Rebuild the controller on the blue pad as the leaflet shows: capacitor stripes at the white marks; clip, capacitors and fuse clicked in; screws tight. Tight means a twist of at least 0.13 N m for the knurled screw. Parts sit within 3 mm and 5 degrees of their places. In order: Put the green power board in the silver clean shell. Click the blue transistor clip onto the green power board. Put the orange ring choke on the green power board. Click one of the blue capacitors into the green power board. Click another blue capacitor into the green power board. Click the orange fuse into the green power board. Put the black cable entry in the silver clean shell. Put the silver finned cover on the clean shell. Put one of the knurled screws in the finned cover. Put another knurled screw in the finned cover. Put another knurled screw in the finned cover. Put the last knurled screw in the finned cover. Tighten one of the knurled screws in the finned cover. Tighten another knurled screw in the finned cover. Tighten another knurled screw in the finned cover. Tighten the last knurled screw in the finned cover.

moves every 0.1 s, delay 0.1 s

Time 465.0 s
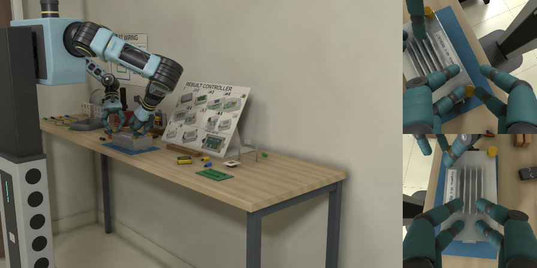C512 R431592718460582541571500570016t519484631i519516631m481516631r481484631e470525624 L403592731512587452403500476026t519521631i519479631m481486630r481514630e338503783

Lm500490499r500510499
Lm500492498r500508498
hold
Lm500492500r500508500
Lm500497502r500503502
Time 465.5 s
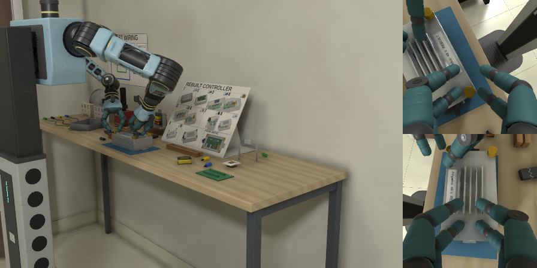C512 R431592718460582541571500570016t519484631i519516631m481516631r481484631e470525624 L403592731512587452403500476026t519521631i519479631m481480628r481520629e338503783

Lm500499503
Lr500499502
Lm500502501
hold
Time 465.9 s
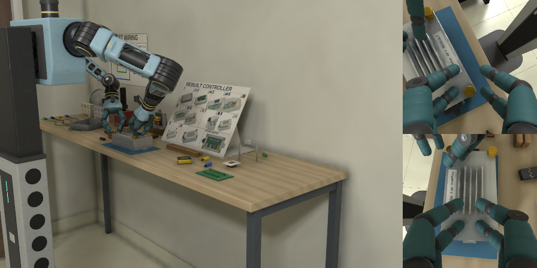C512 R431592718460582541571500570016t519484631i519516631m481516631r481484631e470525624 L403592731512587452403500476026t519521631i519479631m481476630r481524630e338503783

hold
L501495501500489500500m500502501
L502491501501476501500m500502501
Rr500492503 L502489502503461502500m500501501e487482503
L501489501505451504500e481497502
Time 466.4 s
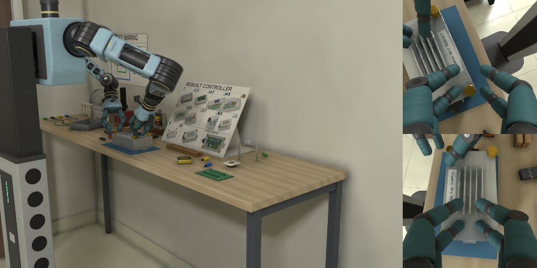C512 R431592718460582541571500570016t519484631i519516631m481516631r481484631e470525624 L404591731515587453405500470026t519521631i519479631m481478631r481523631e336502783

L501492502507443507500m500499499e484509501
L502496503509436512500e499518499
L503499505509432516500e519517496
L502501505508429519500
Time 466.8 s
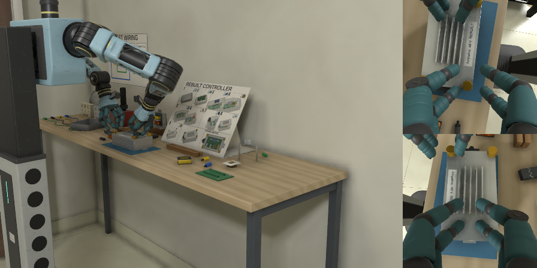C512 R431592718460582541571500570016t519484631i519516631m481516631r481484631e470525624 L404589732530592476442498419026t519521631i519479631m481478631r481523631e332502784

L500502504504429521500
L498502502500429522500
L496501500495430522500
L496500498491430521500e516514493
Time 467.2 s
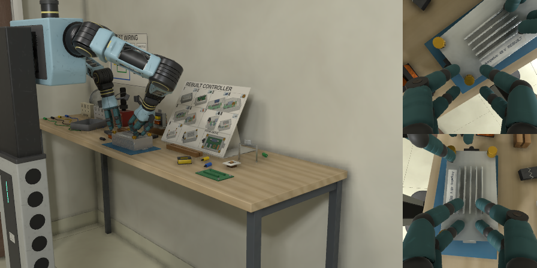C512 R431592718460582541571500570016t519484631i519516631m481516631r481484631e470525624 L404589734516599501519498402026t519521631i519479631m481478631r481523631e342508781

L497499497486430518500e504512496
L498499496483430515500
L499499496480431511500
Rr500491502 L501498497478431506500
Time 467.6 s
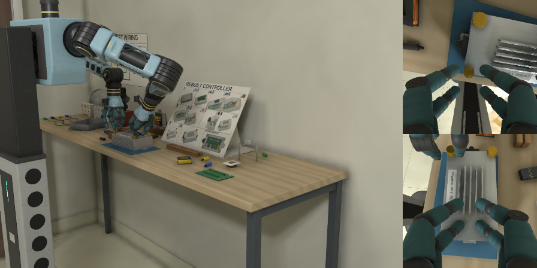C512 R431592718460582541571500570016t519484631i519516631m481516631r481484631e470525624 L403589733496600491585499447026t519521631i519479631m481478631r481523631e345512780

L502498498477431501500
L503497499477430497500
L504500500480430494500
Rr500492503 L504504501485430492500
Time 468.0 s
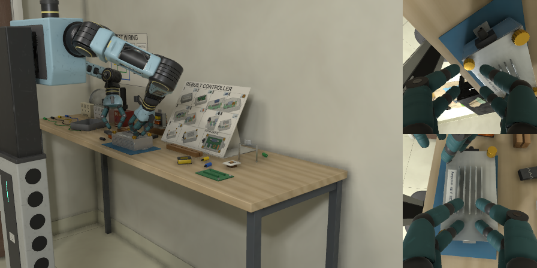C512 R431592718460582541571500570016t519484631i519516631m481515631r481483631e470525624 L404588732510594467597499525026t519521631i519479631m481478631r481523631e331517781

Rm500506502 L503508501490437492500e462510494
Rr500493503 L503510501495448494500
L502508500497464496500
L502505500
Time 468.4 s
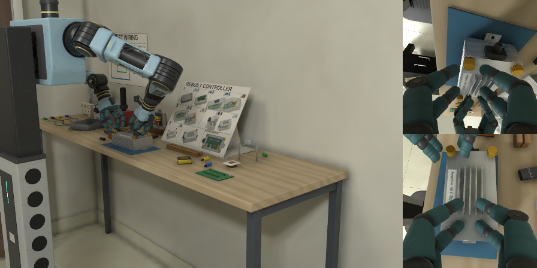C512 R431592718460582541571499570016t519484631i519516631m481516631r481484631e470525624 L405591733540588474555500584026t519521631i519479631m481477631r481523631e318520779

L501502500
hold
hold
hold
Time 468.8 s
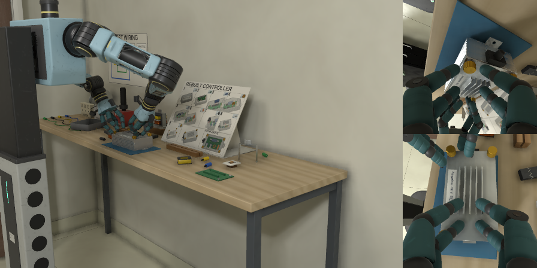C512 R431592718460582541571500570016t519484631i519516631m481516631r481484631e470525624 L406592733546587480540500592026t519521631i519479631m481477631r481523631e316523778

hold
hold
L500501499
hold
hold
hold
L499500500
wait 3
Lt500496500i500504500m500504500r500495500
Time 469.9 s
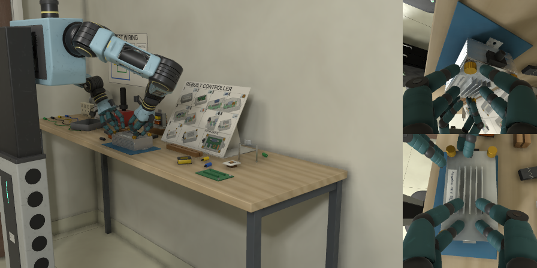C512 R431592718460582541571500570016t519484631i519516631m481516631r481484631e470525624 L406592733546587480540500592026t519521631i519479631m481477631r481523631e316523778

hold
Rm500506502 Lt500496500i500504500
Lt500496500i500504500m500504500r500495500
Lt500496500i500504500m500504500r500495500
Rr500492504 Lt500501500i500504500
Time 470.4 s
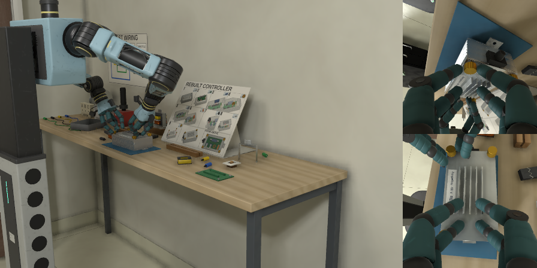C512 R431592718460582541571500570016t519484631i519516631m481516631r481484631e470525624 L406592733546587480540500592018t519517631i519483631m481481631r481518631e316523778

Li500504500m500504500r500495500
Li500499500m500504500r500495500
Li500499500
Rr500491503 Lm500504500r500495500
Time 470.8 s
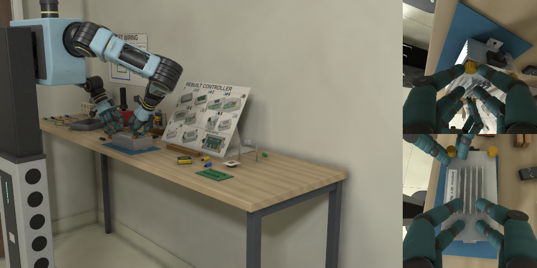C512 R431592718460582541571500570016t519484631i519516631m481517631r481485631e470525624 L406592733546587480540500592016t519517631i519485631m481485631r481513631e316523778

Lm500504500r500495500
Rm500505502
Lm500504500r500496500
Lm500504500
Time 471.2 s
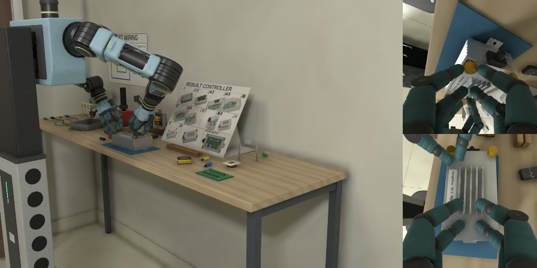C512 R431592718460582541571500570016t519484631i519516631m481517631r481485631e470525624 L406592733546587480540500592017t519518631i519484631m481490631r481508631e316523778

hold
Rm500505501r500491502 Lm500504500
Lt500489496i500518493m500516492r500482491
Lt500478489i500534480m500531478r500467476
Rr500491503 Lt500475487i500538475m500536472r500463470
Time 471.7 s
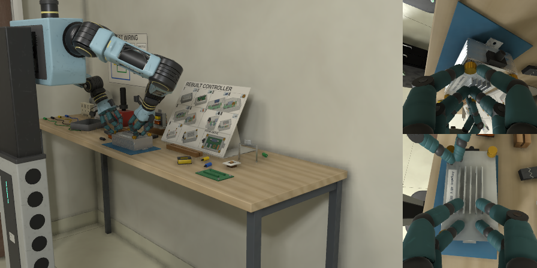C512 R431592718460582541571500570016t519484631i519516631m481516631r481484631e470525624 L406592733546587480540500592013t519515630i519486631m481494631r481505631e316523778

Rm500505502r500491503 L500500500500502500500t500476487i500537474m500535472r500464470
L500500500500508500500t500476487i500538473m500536471r500463469
L499500499501522500500t500475486m500536470r500463468
L498500498501537501500i500539471m500537469r500462467
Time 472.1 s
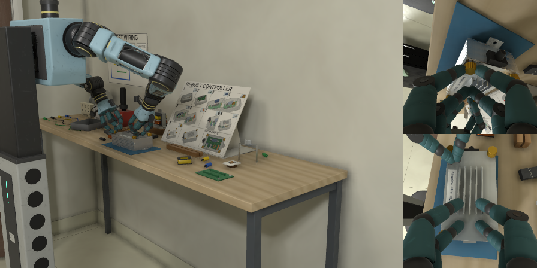C512 R431592718460582541571500570016t519484631i519516631m481516631r481484631e470525624 L406592732545587477545500589011t519514629i519487630m481494630r481504631e316523778

L497500497500549500500t500473485i500541469m500538467r500461465
L497500498500555500500m500539466r500460464
L496499498499557500500
L496499498499557500500
